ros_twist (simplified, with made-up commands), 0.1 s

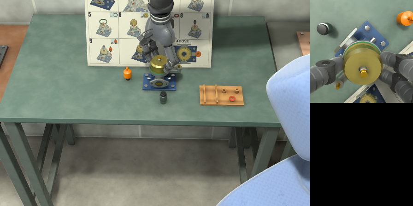R 764 80 103, 3 0 -100, 93 37 3, 53, tips 0 -38 176, 15 37 178, -15 38 178. Base. Camera -232 378 1070, 64 -18 -75, -28 -96 -1

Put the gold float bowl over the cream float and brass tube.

twist: {linear: {x: 0.000, y: 0.000, z: 0.000}, angular: {x: -0.02, y: 0.04, z: 0.00}}
gripper: {position: 0.038}
thumb: {thumb_x: 0.000, thumb_y: -0.044, thumb_z: 0.009}
index: {index_x: 0.000, index_y: 0.032, index_z: 0.009}
middle: {middle_x: 0.000, middle_y: 0.025, middle_z: 0.005}
cmd_vel: {linear: {x: 0.000, y: 0.000}, angular: {z: 0.00}}
